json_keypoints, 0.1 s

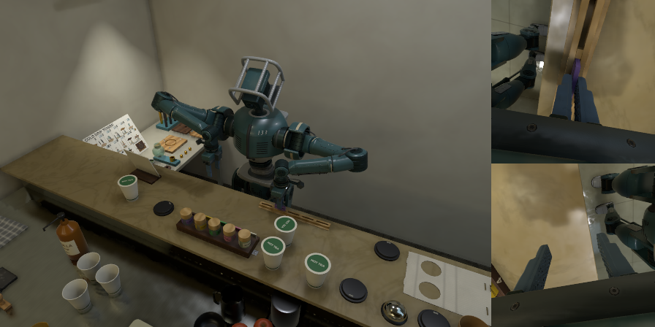R 280 -126 111, 0 0 -100, -100 0 0, 60. L 297 232 42, -2 0 -100, 100 0 -2, 5. Base. Camera 1341 615 1063, -72 -38 -58, -46 89 -2
{"right": {"points": [280.3, -125.7, 231.2, 320.1, -126.0, 111.1, 240.0, -126.1, 111.3]}, "left": {"points": [298.6, 231.9, 162.3, 309.1, 232.4, 42.1, 284.4, 232.3, 42.5]}, "base": [0.0, 0.0, 0.000]}

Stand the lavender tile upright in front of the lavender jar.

{"left": {"points": [298.5, 232.0, 173.3, 306.7, 232.4, 53.2, 286.7, 232.3, 53.5]}, "base": [0.2, 0.1, 0.000]}
